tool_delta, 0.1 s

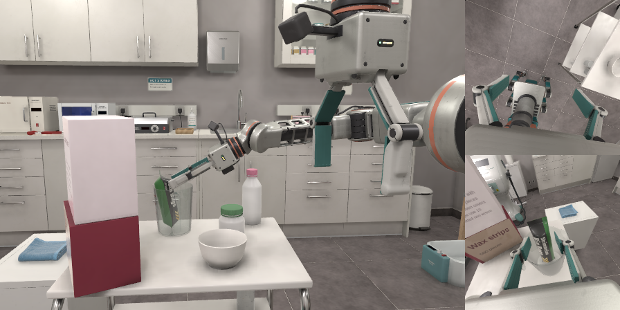R -159 220 980, -88 48 -5, -6 -1 100, 60. L 143 90 408, 0 100 0, -22 0 98, 144. Camera 376, 0 15 99, 100 0 0

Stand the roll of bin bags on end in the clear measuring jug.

R514500458 L500500500
